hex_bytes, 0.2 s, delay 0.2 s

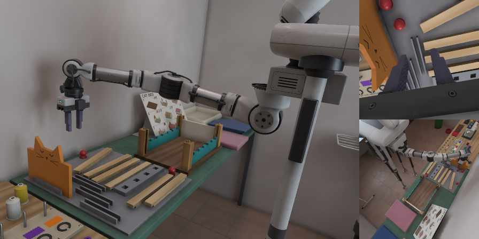R -374 340 951, 0 100 0, 49 0 87, 36. Base. Camera 1318, 3 27 96, 99 -10 0

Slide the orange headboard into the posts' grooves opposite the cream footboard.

8047FE7F9800800800ACF7FC99A7FF
